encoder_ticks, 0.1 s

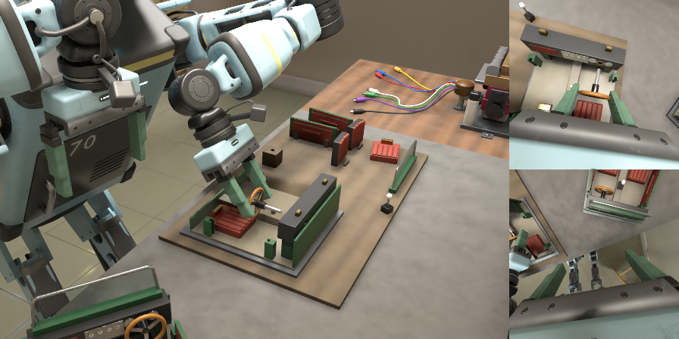R joints 153 45 -89 115 123 -101 74, 389 -188 237, 0 0 -100, 0 -100 0, 110. L joints 141 19 -104 126 -109 88 -63, 456 57 87, 56 10 -82, 16 -99 0, 54. Torso joints 379. Base. Camera 925 -559 609, -52 68 -51, 78 62 2
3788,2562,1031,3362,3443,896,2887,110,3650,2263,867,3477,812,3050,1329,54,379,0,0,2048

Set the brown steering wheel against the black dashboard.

3788,2562,1031,3362,3443,896,2887,110,3642,2264,860,3473,797,3044,1331,44,379,0,0,2048
